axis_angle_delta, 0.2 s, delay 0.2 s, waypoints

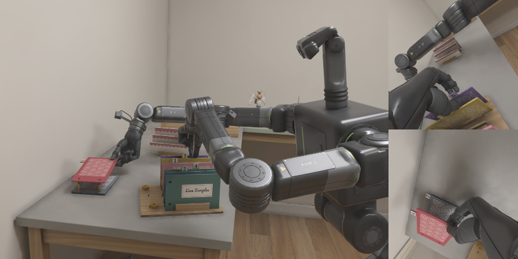R 729 -275 69, 51 83 -23, -3 -25 -97, 0, tips 16 39 123, 23 51 126, 7 50 125, -10 42 56, -22 41 51. L 455 -164 123, 0 -16 -99, -3 99 -16, 12, tips 15 -33 124, 24 -61 125, 6 -61 125, -10 -40 66, -21 -39 60. Base. Camera 633 942 477, -15 -96 -23, -99 15 4

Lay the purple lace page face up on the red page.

right position: 0.0 0.0 -1.1; rotation: -0.92 -0.03 -0.38 1.3; thumb: 0.6 4.0 -2.5; index: -0.7 -2.3 -1.3; middle: -0.3 -2.1 -1.4; ring: 0.0 0.0 0.0; little: 0.1 -0.1 0.1
left position: 0.0 0.0 0.0; gripper: 1.3; thumb: 0.0 0.1 0.0; index: 0.0 0.0 0.0; middle: 0.0 0.0 0.0; ring: 0.0 0.0 0.0; little: 0.0 0.0 0.0
